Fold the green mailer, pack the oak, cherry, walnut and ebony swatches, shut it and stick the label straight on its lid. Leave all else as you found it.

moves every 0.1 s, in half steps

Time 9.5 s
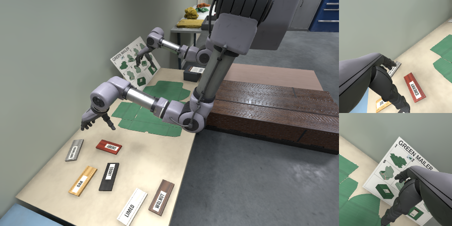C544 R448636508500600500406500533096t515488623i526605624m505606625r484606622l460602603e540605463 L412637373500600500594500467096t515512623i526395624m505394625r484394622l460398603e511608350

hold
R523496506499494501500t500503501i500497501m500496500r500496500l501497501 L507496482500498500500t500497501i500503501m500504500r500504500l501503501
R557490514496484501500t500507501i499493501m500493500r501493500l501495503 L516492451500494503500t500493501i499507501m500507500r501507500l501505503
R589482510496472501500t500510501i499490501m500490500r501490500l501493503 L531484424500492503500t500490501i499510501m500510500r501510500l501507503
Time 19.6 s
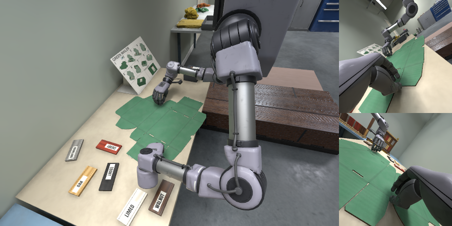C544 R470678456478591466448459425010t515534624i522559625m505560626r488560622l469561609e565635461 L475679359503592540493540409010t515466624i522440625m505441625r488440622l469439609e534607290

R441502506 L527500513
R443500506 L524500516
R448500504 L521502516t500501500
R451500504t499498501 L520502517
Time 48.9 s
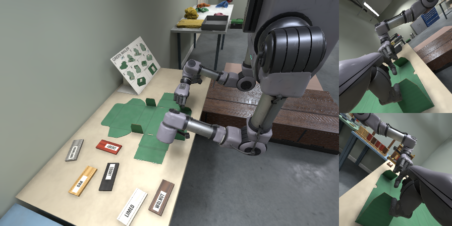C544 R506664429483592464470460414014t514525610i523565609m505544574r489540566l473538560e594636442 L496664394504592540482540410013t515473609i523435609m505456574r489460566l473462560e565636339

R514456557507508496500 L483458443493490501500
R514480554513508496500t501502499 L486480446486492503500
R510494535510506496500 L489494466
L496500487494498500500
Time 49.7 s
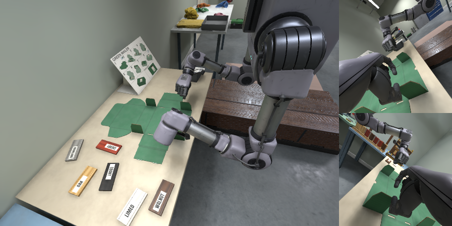C544 R509659440484594471464467413011t515528608i523565609m505544574r489540566l473538560e598635453 L493658384501594534487533407012t515472608i523435609m505456574r489460566l473462560e563635328

Li500500501
R499500501 Lt500503504i500495506m500500504r500500501
Lt500513513i501483514m500497521r500502513l501502505
Lt500524516i502469515m500476543r500493537l500499526
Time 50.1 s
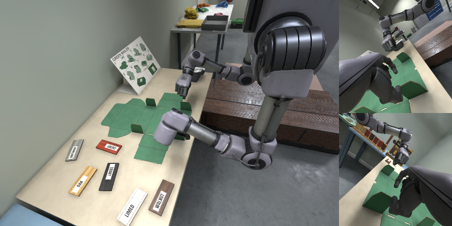C544 R509659440484594471464467413011t515528608i523565609m505544574r489540566l473538560e598635453 L493659384501594534487533407027t515480618i523423621m505456589r489462575l473464564e563635328

Lt500532510i503470508m500452543r497456553l496475546
Lt500527502i502479500m500443527r495439540l489443538
Lm500467510r496450516l488440515
Lm500481501r498476500
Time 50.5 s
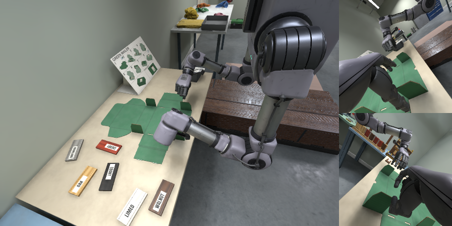C544 R509659440484594471464467413011t515528608i523565609m505544574r489540566l473538560e598635453 L493659384501594534487533407096t515511623i526395625m505400627r485403623l462406607e563635328

Lm500493499r499487498l497486495
Ll499495497
hold
Rt500497504i500504506m500500504r500500501
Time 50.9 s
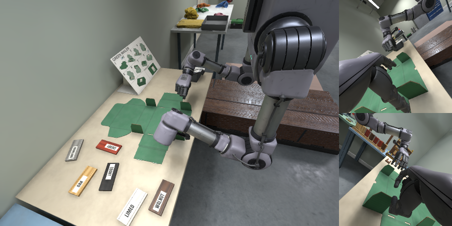C544 R509659440484594471464467413012t515528608i523565610m505544574r489540566l473538560e598635453 L493659384501594534487533407096t515512623i526395625m505394625r484394622l461401605e563635328

Rt499487513i501516515m500505523r500498513l501498505
Rt499474516i502531515m500528544r500511539l500501526
Rt500469510i503530508m500551543r497547553l496525546
Rt501473502i502522500m500551525r495564539l489557538
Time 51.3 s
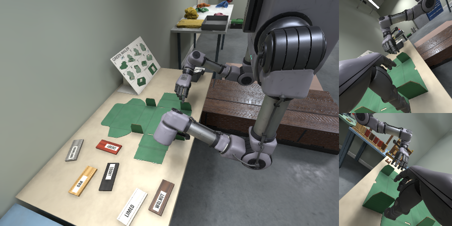C544 R509659440484594471464467413077t515498625i525600626m505581623r487566618l471549600e598635453 L493659384501594534487533407096t515512623i526395625m505394625r484394622l461401605e563635328

Rm500532507r496546515l488560515
Rm500517500r498524500l493534499
Rr499510498l497512496
Rl499506497
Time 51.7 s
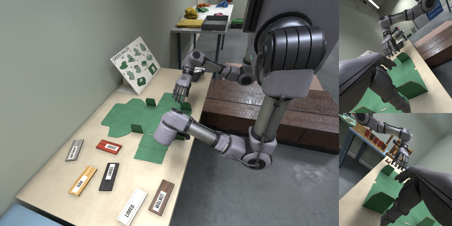C544 R509659440484594471464467413096t515488623i526604625m505605625r484604622l461598605e598635453 L493659384501594534487533407096t515512623i526395625m505394625r484394622l461401605e563635328

Rr500503499
hold
hold
R499498499506498503500t500506501i500499500m500498500r500498500l500499501 L499498501497502506500t500494502i500502501m500502500r500502500l501503501
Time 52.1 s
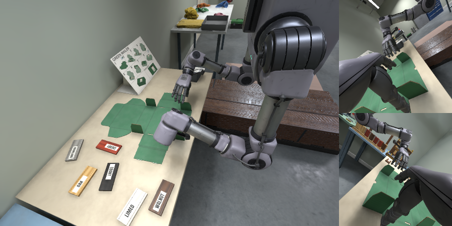C544 R509659440484594471464467413096t515488623i526604625m505606625r484606622l460602603e598635453 L493659384501594533486533407096t515512623i526395625m505394625r484394622l461401605e563635328

R497494497510496507500t500510501i500495500m500495500r501494500l501496502 L497494503494504511500t500490501i500505501m500505500r500505500l501506503
R496492496513494510500t500512501i499493500m500492500r501492500l501494503 L497492503492506514500t500488501i499508501m500508500r501508500l501507503
R494492497513494510500t500511500i499491499m500490500r501490500l502493503 L497490503490506516500t500489500i499509500m500510500r501510500l501506502
R493490496514496508500t500511500i499491499m500489500r501490500l501494503 L497490503492504517500t500490500i499509500m500511500r501510500l502508502
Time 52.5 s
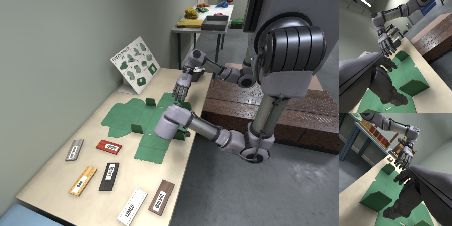C544 R507657440478595479469472409077t516503624i525593625m505596625r485595622l462595607e596636448 L492657384492596528480526406078t515498625i525406626m505404625r485404622l463411609e564636333

R493490496514496508500t499511500i499490500m500489500r501489500l501495502 L496490501492504517500t500489500i499510500m500511500r501510500l502510501
R494490494516496510500t499511500i499490500m500489500r501490500l501493502 L497492500490502516500t500489500i499510500m500511500r501510500l502510500
R496492496514496508500t500511500i499490500m500489500r501490500l502492502 L496492501490502516500t500489500i499511500m500510500r501511500l502510499
R497494497513496507500t500506500i499490500m500489500r501490500l502491501 L497494503492502514500t500490500i499510500m500510500r501511500l501503500
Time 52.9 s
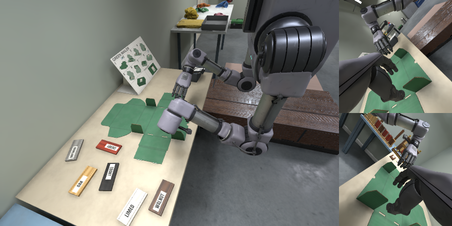C544 R506655439473595488473480406050t515516624i524580625m505582625r486582622l464586609e593636439 L491655384481596522475517405051t515484625i524419626m505418625r486418622l466424609e566636341

R497496500510498507500i500495500m500489500r501489500l502490500 L499496501493502513500t500497500i499510500m500511500r501511500l501503500
R497496500510498507500t500502500i500495500m500495500r500495500l502490500 L499496501493502510500t500498500i500505500m500505500r500505500
R499502499510498504500t500502500i500496500m500496500r500496500l501496500 L499502501493500507500t500498500i500504500m500505500r500504500
R497524497507500501500t500503500l501496500 L497524500496500504500t501493499i500504499m500501500
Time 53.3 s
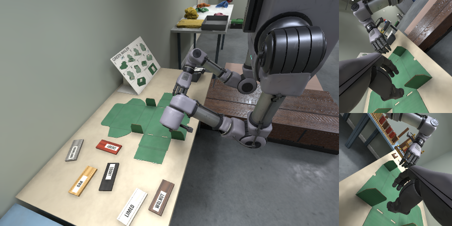C544 R505655439469595494475486404040t515518624i523573625m505573625r487574622l466576609e591635433 L490655384475595518474511404039t515480625i523426626m505426625r487426622l466426609e568635348

R499546499t500501500i500499500m500499500 L500546500t500499500i500502500m500501500
R501552499503500500500t501510498i500495499m500497499 L501550499t499500500m500501500
R503542500t500502500i500499500m500500499 L501542499t500501500i500499500
R499526499t500504500i500498500m500499500 L500526500
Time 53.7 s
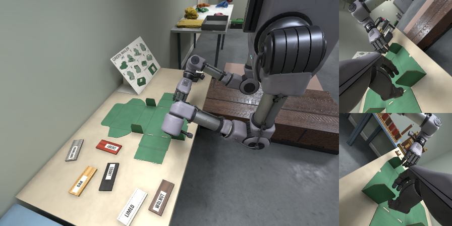C544 R505665439469595496475487404032t515524624i523571625m505572624r487573622l466573609e593635431 L490665384475595518474511404036t515479624i523428625m505427625r487427622l466426609e570635347

R500514500t499497501i500502501m500501501 L500516500
R500506500m500501501
hold
hold
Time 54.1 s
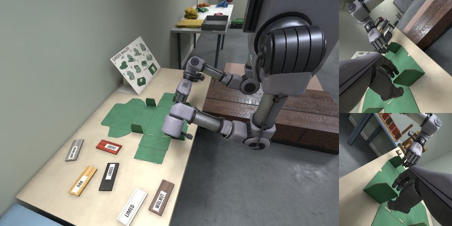C544 R505666439469595496475487404035t515522624i523572626m505572625r487573622l466573609e594635431 L490666384475595518474511404036t515478624i523427625m505428625r487427622l466426609e571635346

Rt500499500
Rt500502500i500497500m500498500r500498500l500498500 Lt500499500i500501500m500502500r500502500l500502500
R500500503t500505500i499494500m500495500r500495500l501495500 Lt500496500i500505500m500505500r500505500l501505500
Ri499494500m500495500 Lm500505500r500505500
Rt500505500i499494500m500495500r500495500l501495500 L501500501t500496500i500505500m500505500r500506500l501505500
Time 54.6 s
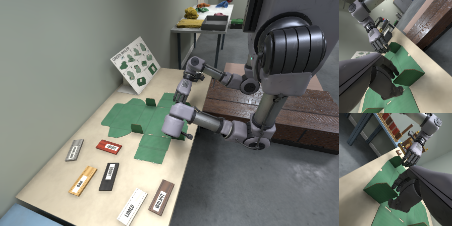C544 R505666439469595496475487404027t515525624i522567626m505568626r487569622l467569609e594635432 L490666384475595518474511404029t515475624i522431625m505432625r487431622l467430609e571635347

Rt500504500i499494500m500495500r500495500l501495500 Lt500496500i500505500m500505500r500506500l501505500
Rt500504500i499493500m500495500r500495500l501495500 L500500500i500505500m500505500r500506500l501505500
Rt500504500i499493500m500494500r500495500l501495500 Lt500496500i500505500m500505500r500506500l501505500
Rt500504500i499493500m500494500r500495500l501495500 Lt500496500i500505500m500505500r501506500l501505500
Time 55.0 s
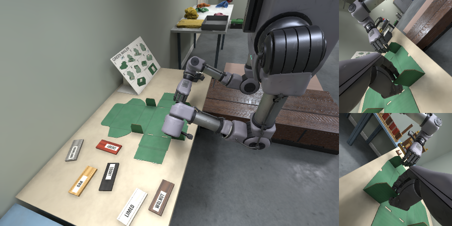C544 R505666439469595496475487404015t515530624i521559626m505562626r488563622l469563609e594635432 L490666384475595518474511404019t515471624i522437625m505438625r488438622l468436609e571635347

Rt500504500i499493499m500494500r500495500l501495500 Lt500496500i500505500m500505500r501506500l501505500
Rt500504500i499494499m500494500r500495500l501495500 Lt499496500i500505500m500505500r501506500l501505500
Rt500505500m500494500r500495500l501495500 Lt499496500i500505500m500505500r501506500l501505500
Rt500505500i500498500m500494500r500495500l501495500 Lt500496500i500505500m500505500r500505500l501505500
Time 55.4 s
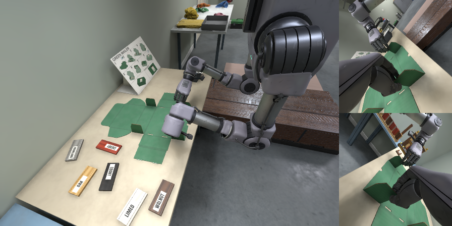C544 R505666439469595496475487404003t515535624i521552625m505554626r488557622l470557609e594635432 L490666384475595518474511404008t515466624i521443626m505444626r489446622l470443609e571635347

Rt500501500m500498500r501494500l501495500 Lt500495500i499506500m500506500l501505500
Rt502513495i499492497m500497498r501493500l501493500 Lt500495500
Rt503527487i499485493m500493495r501494500 Lt500497500m500501499
R500500500500502500500t505536480i498480489m500490494 Lt502486495i499507497m500504497r500504500l501504500
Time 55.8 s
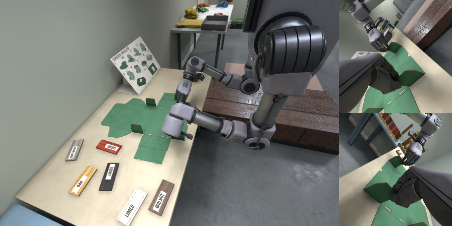C544 R505666439469595496475487404000t515539624i521551625m505552625r489549622l471550610e594635432 L490666384475595518474511404001t515463625i521448626m505448626r489449622l471447610e571635347

Rt505534482m500490494 Lt504473487i499514493m500508495l501504500
Ri498478489m500488494 Lt505464479i498520489m500511494
R500498500501500499500 L499500501t505466481m500512494
R493498501500498492500 L493498501497500492500i498521489m500513493
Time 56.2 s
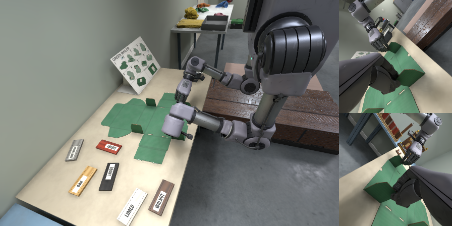C544 R506666439469595496474488404000t514540623i521551625m505553626r489547622l472549609e594635431 L490666384475595518474511404000t514459623i521448625m505447625r489453622l472451610e571635347

R486496506497498480500 L486496503494502480500
R476496510496498470500 L476496507492504472500
R472496511493496465500 L470498510490504465500
R472500511490496462500 L472502508490502462500
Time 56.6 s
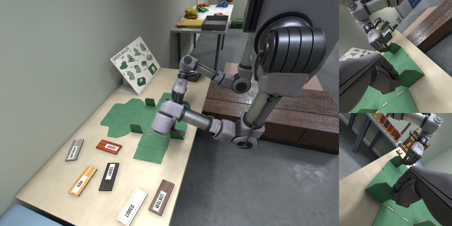C544 R502666440488599493474490404000t514540623i521551626m505552625r489547622l472549609e582635436 L487666385493599513474511404000t514460623i521448625m505448625r489453622l472451610e558635349

R473504513489498463500 L473504507492502463500
R476508513489500472500 L475508506496500470500
R477510514492502480500 L475510506497498477500
R479514513494500486500 L476514507499500484500
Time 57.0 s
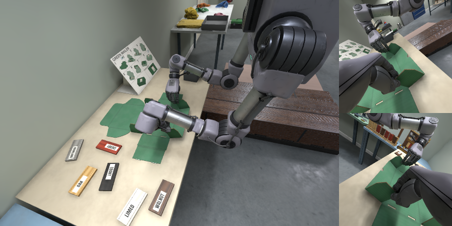C544 R497666443508599485472488405000t514540623i521551626m505552625r489547622l472549609e570633445 L482666386515598509476512404000t515459623i521448625m505448625r489453622l472451610e544633348

R476518513496498487500t506532483i498477488 L475518508497502489500
R472526511500498489500 L470526510496502490500
R472532511503496492500 L470532510494504494500
R476538507 L475538508494504497500
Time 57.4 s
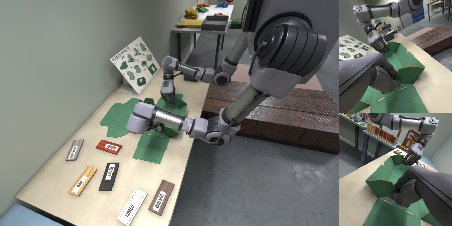C544 R491669445517597484473489404000t515541623i521552626m505553626r489547622l472549609e561630448 L476669388523597506475512404000t515459623i521447625m505447626r489453622l472451610e534630351

R480542506 L479542507497504500500t506469484i498523489m500515492
R487544504501498501500 L487542504
R494542503 L492540500
R500534500 L497534500
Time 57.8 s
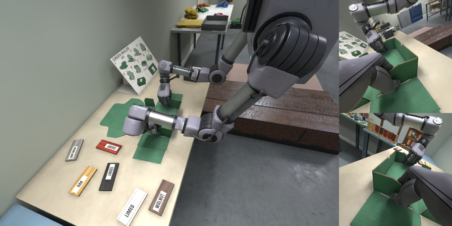C544 R486676446518597484474489404000t514541623i521552626m505553626r489547622l472549609e556628450 L471676390524597505474511404000t515459623i521447626m505447627r489453622l472451610e529628352

R503526500 L501524499
L504516499
hold
Rt506531484i498476487m500488492
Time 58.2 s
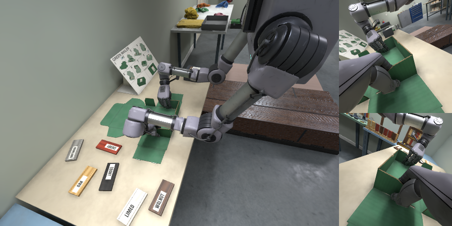C544 R486678446518597484474489404000t514541623i521552626m505553626r489547622l472549609e555628450 L471678390523597505474511404000t515459623i521447626m505447626r489453622l472451610e528627352

hold
Rt505524489i498481491m500490495 Lt504476489i499518492m500512494
Rt502508497i499494498m500497499 Lt501492497i499506498m500504498
Rt499500500i500501500m500501500 Lt500501500i500499500m500499500
Rt500499500r500501500l500501500 Lr500499500l500499500
Ri500500499m500501500r500502500l500502500 L506506500i500499500m500499500r500498500l500498500
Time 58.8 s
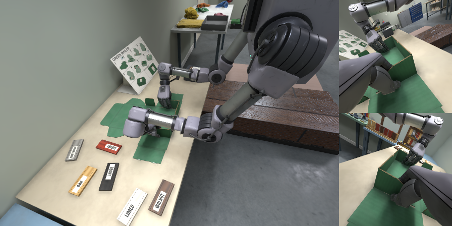C544 R486679447517597485474490404000t514539623i521554626m505554626r489547622l472549609e555628450 L471679390523597504474511404000t514461623i521446626m505447626r489452622l472451609e528627352

Rt500500499i500501500m500501500r500502500 Lt500500499m500498500r500498500
R504506499500500500500t500498500i500503500m500503500r500504500l499504500 Lt500502499i500497499m500496500r500496500l499496500
Rt500493500i501509500m500509500r499508500l498508500 Lt500507500i501492499m500490500r499492500l498492500
Rt500489501i501511499m500514500r498519502l497512501 Lt500511501i501489499m500486500r498482502l497488501
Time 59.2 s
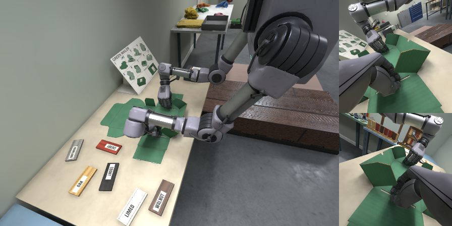C544 R486679447518597485474490404006t514536623i521557626m505556625r489551621l471553609e555628450 L471679390523597504474510404006t514464623i521443625m505443625r489449621l471446609e529628352

Rt501488501i501511500m500517500r498524502l497512500 Lt501512501i501489500m500483499r498476501l497487500
Rt501486501i501510500m500515499r498518499l497513500 Lt501512501i501490500m500485499r498483499l497487500
Rt501485501i501508500m500507500r499512498 Lt500513501i501493500m500493500r498484497
Rt500485501m500501501l498508500 Lt500513501m500499501r500496499l498493500
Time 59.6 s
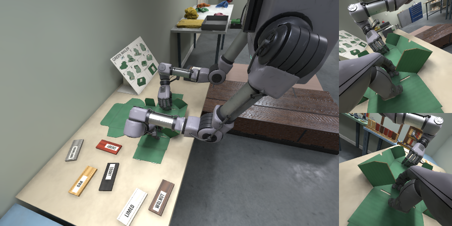C544 R486679446517597485474490404032t516525624i523571625m505575625r487574621l467569610e555628450 L471679390523597505474511404033t516474623i523429625m505425625r487426621l467430610e529628353

R503504500t499487501i500502500m500498501r500500501 Lt499512501m500502501r500501501
Rt499488500r500497501 Lt499511501m500502500
Lt499510501
Rt498491501 Lt499510501
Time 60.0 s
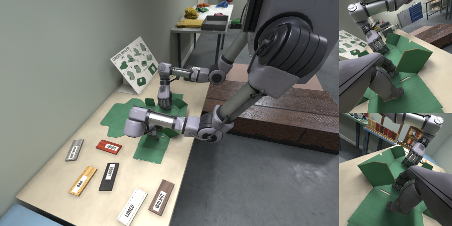C544 R486679447518597485474490404040t516517624i523573625m505573626r487573622l466573610e555628450 L471679390523597504474510404038t516480624i523428625m505427625r487427622l466427610e529628353

R500504500t498493501 L497504497
R493500501t498494501 L492500500
R482496504 L482496501t498508500
R470490507t498497500 L470490507t497506500
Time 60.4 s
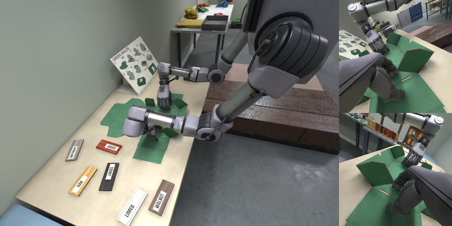C544 R485678447518597485474490404045t515512625i523573625m505573626r487573622l466574610e553627450 L470678390523597504474510404044t516486625i523428625m505427625r487427622l466427610e527627353

R458482508500500503500t499501500 L458480511t498501500
R449476511t500507500 L448474516t500494500
R442472513t501509500 L442472516501500501500t501491500
R438470514 L439470518t501492500
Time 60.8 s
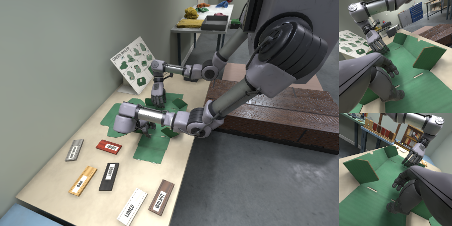C544 R475674449517597485474490404040t514517625i523573625m505573626r487573622l466574610e544622453 L460674393523597505474511404041t514483624i523428625m505427625r487427622l466427610e517621355

R435468514 L438470517500500503500
R441470514500500503500 L441472517
R449476511 L449476514
R460482508 L460480511
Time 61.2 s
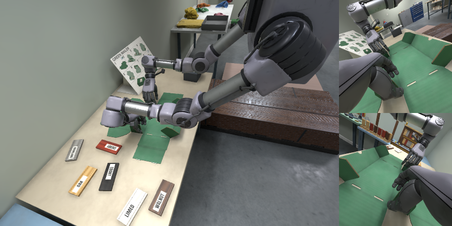C544 R463668452516597485474489404037t515520625i523573625m505573626r487573622l466574610e532611457 L447668396522597505473510404037t515479625i523428625m505427625r487427622l466427610e504610358

R473488507 L473486507
R484492504 L484492504
hold
hold
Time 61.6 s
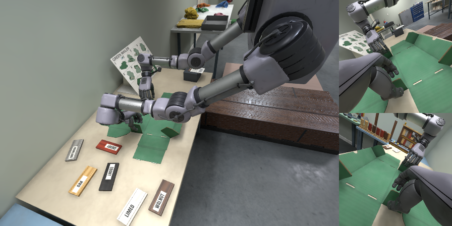C544 R459666453516598485474489404037t515520625i523573625m505573626r487573622l466574610e527606458 L443666398522598505473510404037t515479625i523428625m505427625r487427622l466427610e500605359

hold
Rt500504500i500497500m500496500r500497500l501498500 Lt500497500i500502500m500503500r500503500l500502500
R500500503t500505500i500495500m500494500r500495500l501496500 Lt500495500i500504500m500505500r500505500l501504500
Rt500505500r500495500 Lt500495500r500505500
